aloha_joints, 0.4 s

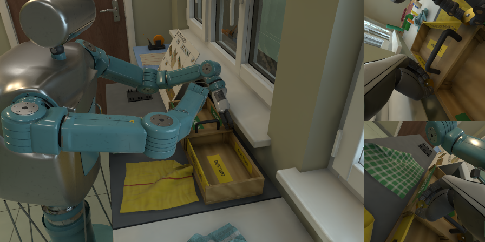R joints 92 -2 -90 72 99 -55 -33, 463 156 97, 0 0 -100, -18 98 0, 18, tips 14 30 124, 22 62 125, 4 64 125. L joints 60 30 -32 81 70 -77 -65, 626 193 98, 33 3 -94, -10 99 0, 19, tips 16 -31 123, 21 -65 125, 4 -64 124. Torso joints 212. Base. Camera 447 -845 735, 0 86 -51, 100 -2 -2
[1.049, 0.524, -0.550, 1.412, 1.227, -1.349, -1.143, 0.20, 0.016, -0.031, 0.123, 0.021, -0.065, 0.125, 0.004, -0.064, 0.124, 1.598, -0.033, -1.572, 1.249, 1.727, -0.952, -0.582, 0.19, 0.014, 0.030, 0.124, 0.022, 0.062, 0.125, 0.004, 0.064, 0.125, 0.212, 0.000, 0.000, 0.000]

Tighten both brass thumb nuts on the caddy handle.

[1.200, 0.449, -0.591, 1.086, 1.427, -1.556, -1.662, 0.03, 0.018, -0.055, 0.114, 0.020, -0.046, 0.119, 0.005, -0.059, 0.123, 1.691, 0.026, -1.713, 1.508, 1.284, -0.801, 0.331, 0.03, 0.018, 0.055, 0.114, 0.020, 0.046, 0.119, 0.004, 0.053, 0.121, 0.212, 0.000, 0.000, 0.000]
